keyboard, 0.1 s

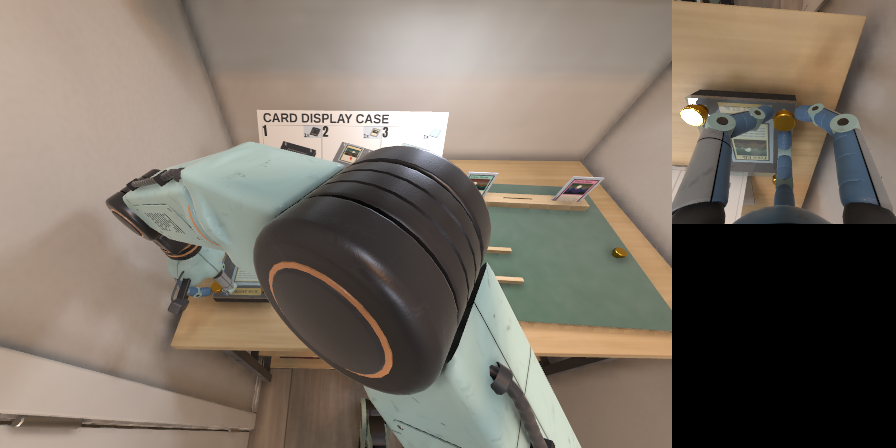R -249 521 247, 0 100 0, -89 0 46, 29, tips 0 -23 147, 19 12 147, -19 12 147. Base. Camera 571, 0 79 62, 100 0 0

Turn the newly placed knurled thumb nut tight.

> q12
